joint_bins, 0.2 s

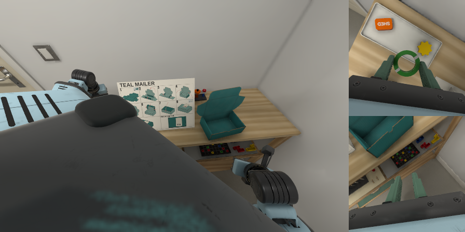R joints 28 8 -38 123 3 -93 20, 429 -45 113, 56 23 -79, 39 -92 0, 24. L joints -9 52 49 87 43 -88 31, 249 768 117, 16 30 -94, 89 -46 0, 57. Torso joints 488. Base. Head 40 49. Camera 112 51 609, 50 43 -75, 65 -76 0

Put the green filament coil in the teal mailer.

128 128 128 128 128 128 128 57 102 104 153 179 140 117 103 125 128 128 128 128 128 128
